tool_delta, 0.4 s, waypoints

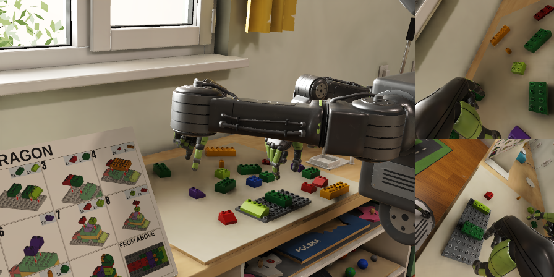R 230 472 1335, 12 99 11, -79 16 -59, 29, tips 15 17 124, 15 78 126, 6 43 74, -10 40 66, -21 39 59. L -17 470 1375, -15 99 -6, 23 -2 -97, 53, tips 15 -1 125, 15 -93 125, 6 -44 74, -10 -40 66, -21 -39 60. Base. Camera 558, 2 28 96, 100 -6 0

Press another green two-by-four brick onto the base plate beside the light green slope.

R446469497491504551499t500500500i500499500m500500499r500500500l501500499 L463412524500483487501t500500500i501499500m500500500r500500500l499500500 B500500500
